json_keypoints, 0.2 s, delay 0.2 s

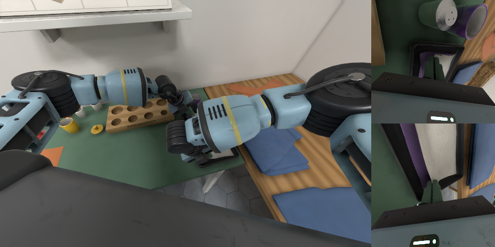R 397 -30 36, 24 -47 -85, 39 -75 53, 2. L 599 74 36, 24 -47 -85, 39 -75 53, 2. Base. Head 12 52. Camera 183 16 493, 60 13 -79, 21 -98 0
{"right": {"points": [368.8, 26.6, 137.8, 393.0, -21.6, 30.0, 401.6, -38.2, 41.6]}, "left": {"points": [570.4, 130.9, 137.6, 603.4, 66.2, 41.5, 594.9, 82.7, 29.9]}, "base": [0.0, 0.0, 0.000], "head": [0.210, 0.909]}

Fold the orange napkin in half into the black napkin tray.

{"right": {"points": [366.8, 31.0, 138.3, 389.0, -13.9, 28.1, 401.5, -37.9, 45.0]}, "left": {"points": [568.2, 135.5, 137.8, 604.2, 64.7, 46.0, 589.9, 92.5, 26.3]}, "head": [0.208, 0.909]}
